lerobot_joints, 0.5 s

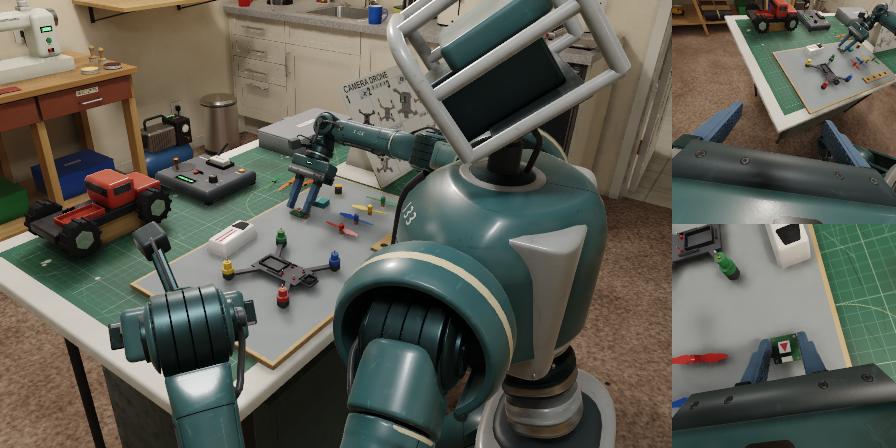R joints 66 49 -55 42 -77 90 -93, 562 -410 39, 10 58 -81, 99 -16 0, 38. L joints -8 57 58 143 -72 90 -2, 303 282 268, 59 -56 -58, -69 -72 -1, 110. Torso joints 325. Base. Camera -73 654 674, 39 -78 -48, -89 -45 1
{"right_j1.pos": 65.6, "right_j2.pos": 48.7, "right_j3.pos": -54.5, "right_j4.pos": 41.7, "right_j5.pos": -76.9, "right_j6.pos": 90.5, "right_j7.pos": -92.5, "right_grip.pos": 34, "left_j1.pos": -8.3, "left_j2.pos": 56.7, "left_j3.pos": 57.6, "left_j4.pos": 143.0, "left_j5.pos": -71.6, "left_j6.pos": 89.6, "left_j7.pos": -2.0, "left_grip.pos": 100, "t1.pos": 325.4, "forward.pos": 0.0, "left.pos": 0.0, "turn_left.pos": 0.0}

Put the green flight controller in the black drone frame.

{"right_j1.pos": 65.6, "right_j2.pos": 48.7, "right_j3.pos": -54.5, "right_j4.pos": 41.7, "right_j5.pos": -76.9, "right_j6.pos": 90.5, "right_j7.pos": -92.5, "right_grip.pos": 0, "left_j1.pos": -8.3, "left_j2.pos": 56.7, "left_j3.pos": 57.6, "left_j4.pos": 143.0, "left_j5.pos": -71.6, "left_j6.pos": 89.6, "left_j7.pos": -2.0, "left_grip.pos": 100, "t1.pos": 325.4, "forward.pos": -0.2, "left.pos": 0.0, "turn_left.pos": 0.0}
